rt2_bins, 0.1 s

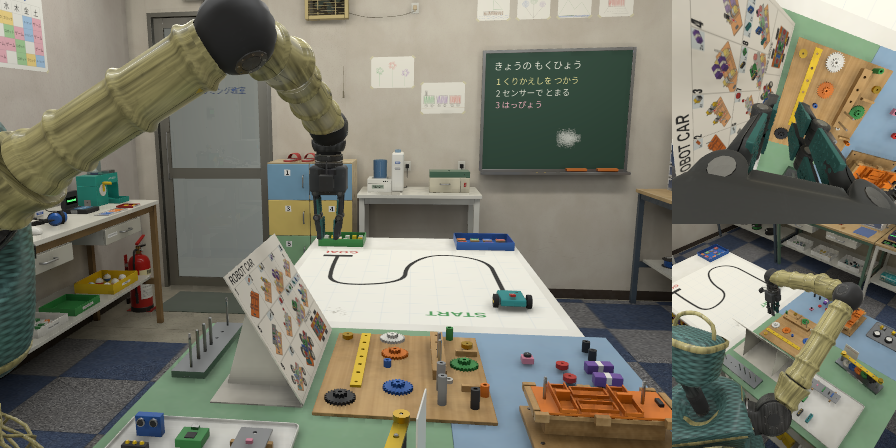R 757 -285 1052, -1 1 -100, 68 -73 -1, 24. Base. Camera -64 -1298 1309, 63 76 -18, 77 -64 -1

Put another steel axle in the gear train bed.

0 141 111 121 128 128 128 201 128 128 128
